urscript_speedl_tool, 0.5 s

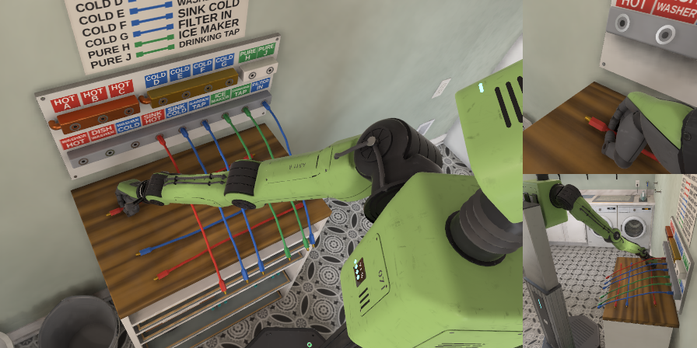R -268 1048 606, -25 95 -19, -62 0 78, 0, tips 18 38 106, 19 54 107, 6 43 72, -10 40 64. Base. Camera 1904, 10 80 59, 99 -13 0

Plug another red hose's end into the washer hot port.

speedl(in_tool([0.012, 0.001, -0.037, -0.01, 0.00, 0.02]), a=5)
rq_move(255)
set_thumb([0.001, 0.001, 0.000])
set_index([0.001, 0.000, 0.000])
set_middle([0.000, 0.000, -0.010])
set_ring([0.000, 0.002, -0.010])
set_base([0.000, 0.000, 0.000])
